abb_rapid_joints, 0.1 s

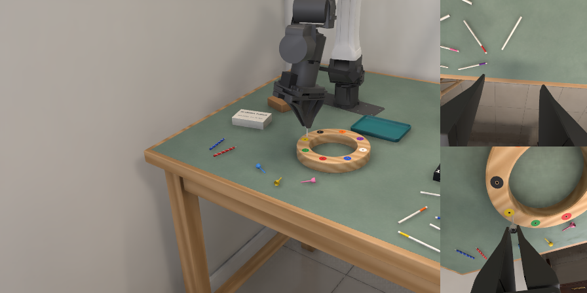R joints 16 -2 117 51 98 26, 326 -228 71, 26 -7 -96, 18 98 -2, 11. L joints 0 23 75 80 89 -1, 398 297 127, 3 -2 -100, 3 100 -2, 75. Camera 1073 344 535, -57 -67 -48, -73 68 -9
T_ROB_R: MoveAbsJ [16.3,-2.2,117.4,51.2,98.1,25.8], vmax, fine, tool0;
T_ROB_R: g_MoveTo 10.6;
T_ROB_L: MoveAbsJ [0.2,22.9,75.3,79.9,88.9,-1.5], vmax, fine, tool0;
T_ROB_L: g_MoveTo 75.0;

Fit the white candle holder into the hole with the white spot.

T_ROB_R: MoveAbsJ [22.0,-1.4,115.7,53.5,99.7,34.0], vmax, fine, tool0;
T_ROB_R: g_MoveTo 8.2;
